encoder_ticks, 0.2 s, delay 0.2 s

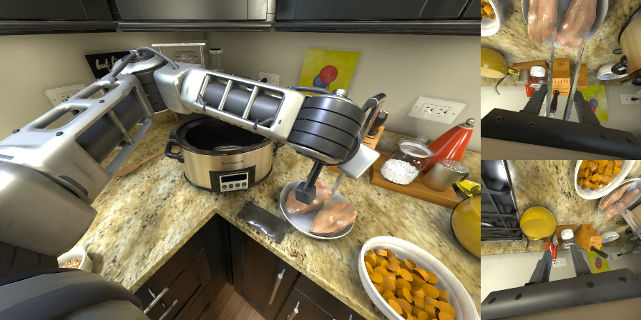R joints 34 124 -21 130 115 -40 10, 390 -339 284, 68 19 -71, -27 96 0, 36. L joints 101 25 -92 122 46 -82 75, 470 -4 221, 78 -21 -59, 38 91 17, 52. Torso joints 466. Base. Head 28 38. Camera 116 40 436, 70 37 -62, 47 -88 0
2438,3458,1804,3530,3351,1591,2167,36,3195,2327,1006,3436,2575,1116,2900,52,466,0,0,2048,2366,2481

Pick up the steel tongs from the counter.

2439,3458,1804,3530,3352,1590,2167,36,3200,2328,1000,3437,2571,1119,2903,61,465,0,0,2048,2366,2481
